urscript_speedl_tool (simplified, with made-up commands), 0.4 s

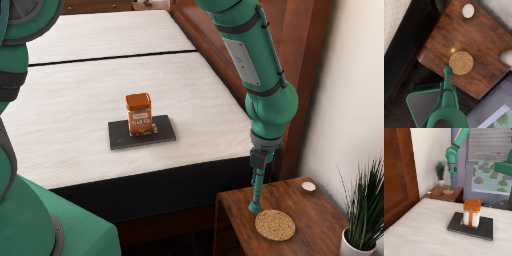R 161 633 590, 0 100 0, 86 0 -51, 40. Camera 674, 0 55 83, 100 0 0

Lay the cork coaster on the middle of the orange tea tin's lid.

speedl(in_tool([0.013, 0.092, 0.022, 0.00, 0.00, 0.00]), a=5)
rq_move(0)
